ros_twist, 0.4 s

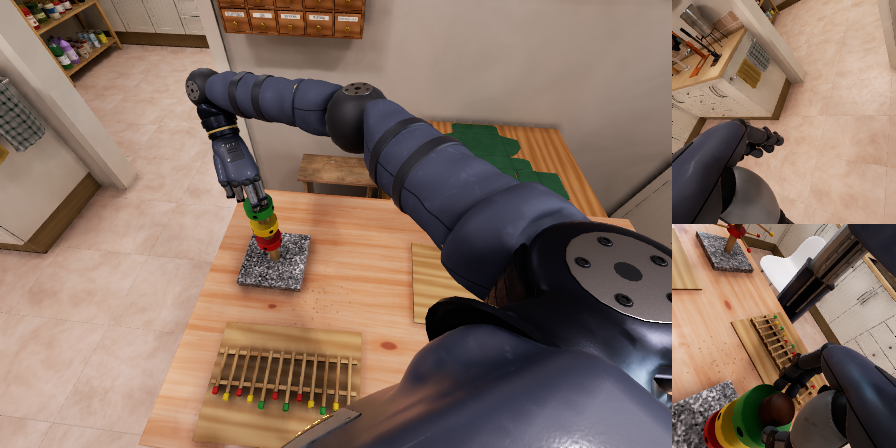R 566 -148 291, 0 1 -100, -99 15 0, 37, tips 15 21 124, 24 73 125, 6 72 125, -9 40 66, -21 39 59. L 497 385 506, 0 0 -100, -100 0 0, 96, tips 15 12 123, 21 -106 124, 4 -106 125, -13 -107 122, -28 -104 102. Base. Head -35 53. Camera 111 -42 769, 49 -35 -80, -58 -81 0

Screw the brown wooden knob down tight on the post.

right_twist: {linear: {x: -0.001, y: 0.000, z: 0.000}, angular: {x: 0.00, y: 0.01, z: 0.09}}
right_gripper: {position: 0.037}
right_thumb: {thumb_x: 0.000, thumb_y: 0.000, thumb_z: 0.000}
right_index: {index_x: 0.000, index_y: 0.000, index_z: 0.000}
right_middle: {middle_x: 0.000, middle_y: 0.000, middle_z: 0.000}
right_ring: {ring_x: 0.000, ring_y: 0.000, ring_z: 0.000}
right_little: {little_x: 0.000, little_y: 0.000, little_z: 0.000}
left_twist: {linear: {x: 0.000, y: 0.000, z: 0.000}, angular: {x: 0.00, y: 0.00, z: 0.00}}
left_gripper: {position: 0.096}
left_thumb: {thumb_x: 0.000, thumb_y: 0.000, thumb_z: 0.000}
left_index: {index_x: 0.000, index_y: 0.000, index_z: 0.000}
left_middle: {middle_x: 0.000, middle_y: 0.000, middle_z: 0.000}
left_ring: {ring_x: 0.000, ring_y: 0.000, ring_z: 0.000}
left_little: {little_x: 0.000, little_y: 0.000, little_z: 0.000}
cmd_vel: {linear: {x: 0.000, y: 0.000}, angular: {z: 0.000}}
head: {pan: 0.00, tilt: 0.00}
